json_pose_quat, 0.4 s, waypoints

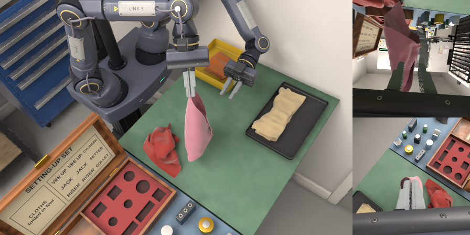R 523 -142 394, 37 -44 -82, -77 -64 0, 2. L 535 31 202, 7 -98 -21, 100 7 0, 24. Camera 889 -548 1091, -41 38 -83, 78 62 -10
{"right": {"position": [0.523, -0.142, 0.394], "rotation": [0.127, 0.863, -0.405, 0.273], "gripper": 0.002}, "left": {"position": [0.535, 0.031, 0.202], "rotation": [0.461, 0.529, 0.569, -0.429], "gripper": 0.024}}

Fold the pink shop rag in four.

{"right": {"position": [0.524, -0.148, 0.395], "rotation": [0.097, 0.903, -0.305, 0.285], "gripper": 0.000}}
